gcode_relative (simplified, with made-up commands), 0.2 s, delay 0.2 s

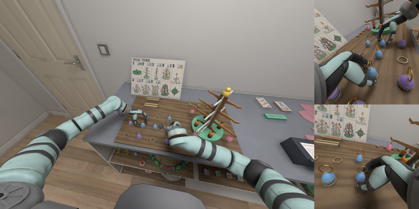R 466 4 40, 26 43 -87, 86 -51 0, 37, tips 13 14 104, 20 65 105, 5 64 105. L 478 178 39, -36 -35 -86, -70 72 0, 37, tips 12 -14 104, 19 -64 105, 5 -64 105. Base. Head 10 41. Camera 113 15 583, 70 13 -70, 17 -99 -1

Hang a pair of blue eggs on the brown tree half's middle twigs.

T1 G91 G1 X0.3 Y0.2 Z-0.9 A0.0 B0.0 C0.0 S24.6
T1 M100 (thumb) 0.0 2.6 0.0
T1 M100 (index) 0.0 -4.6 0.1
T1 M100 (middle) 0.0 -5.8 0.4
T2 G91 G1 X0.0 Y0.0 Z0.0 A0.0 B0.0 C0.0 S24.5
T2 M100 (thumb) -0.3 -2.3 0.0
T2 M100 (index) 0.0 5.6 0.1
T2 M100 (middle) 0.0 5.9 0.0
